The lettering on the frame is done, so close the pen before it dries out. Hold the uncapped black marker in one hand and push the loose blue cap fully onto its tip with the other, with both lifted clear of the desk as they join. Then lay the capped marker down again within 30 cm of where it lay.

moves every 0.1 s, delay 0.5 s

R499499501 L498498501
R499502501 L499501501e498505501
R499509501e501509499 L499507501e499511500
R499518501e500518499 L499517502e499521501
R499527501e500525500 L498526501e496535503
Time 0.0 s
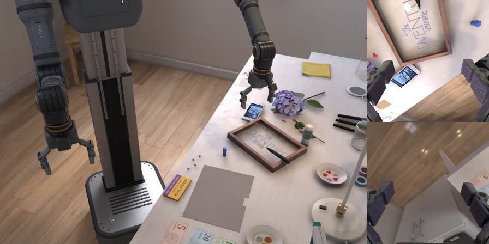C537 R419677431500600500594500535106e392648503 L569699538500600500407500464106e547601605

R499533500e500528501 L499532501e493546504
R499533500e500529500 L499532501e494545503
R498531501e500529500 L499530501e496539502
R498525501e500528499 L498525501e501525499
R498517501e501523498 L498517501e506510496
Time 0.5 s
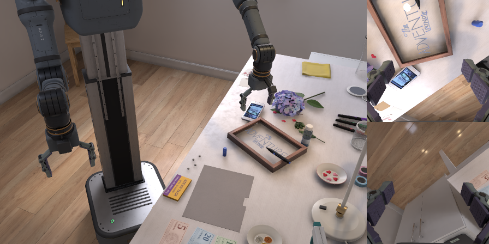C537 R419682431500600500594500535106e392652503 L569704538500600500407500464106e546607605

Le506502497
hold
hold
hold
R500501501500499499460 L498498501500501500460
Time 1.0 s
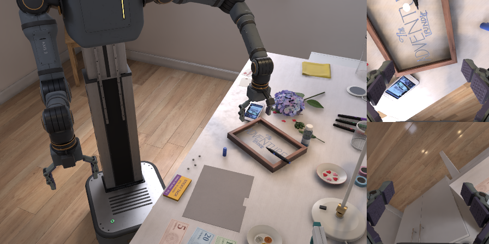C537 R419694431500600500594500535106e392664503 L569716538500600500407500464106e546619606

R507504501501496497460 L493500498500504500460
R515508501502492495460 L486502492500509500460
R525512502503487492460 L475505485500515500500
R532515504504483490460 L467508478499519499460
R537516505504480488465 L460510472499522499460
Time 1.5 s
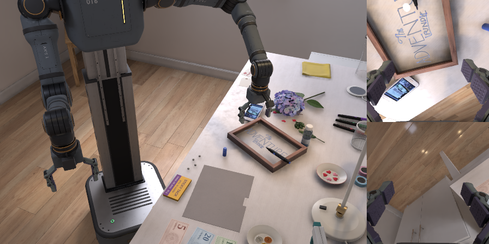C537 R419695431500600500593500536106e392665503 L569717538500600500406500465106e547619605

R538515506504479487500 L455510469500523499465
R539513507503479486500 L451510466500523500500
R537511507502480486500 L449510466500523500500
R533509507501482487500 L453509469500521500500
R527506506500485488500 L460507474500517499500
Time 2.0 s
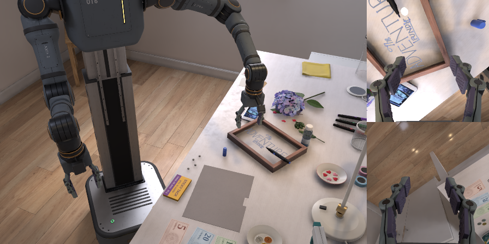C537 R429700432509599505585489551046e395664502 L560720532500600500401500484060e539636606

R517503505500490492500 L473504483500511499500
hold
hold
hold
hold
